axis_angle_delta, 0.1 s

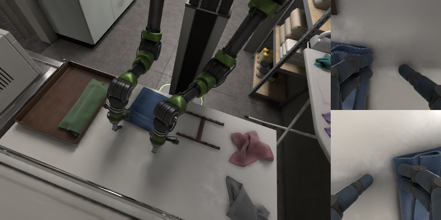R 590 -212 878, -14 3 -99, -98 17 14, 36, tips 0 -27 145, 12 26 147, -12 26 147. L 622 -11 876, -13 1 -99, 99 -5 -13, 36, tips 0 27 145, 12 -26 146, -12 -26 147. Base. Camera 862 32 1628, -48 -8 -87, -32 94 9

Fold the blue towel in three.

right position: -0.9 0.1 -0.2; gripper: 3.6; thumb: 0.0 0.0 0.0; index: 0.0 0.0 0.0; middle: 0.0 0.0 0.0
left position: -1.3 0.0 -0.1; gripper: 3.6; thumb: 0.0 0.0 0.0; index: 0.0 0.0 0.0; middle: 0.0 0.1 -0.1
base: 0.0 0.0 0.0
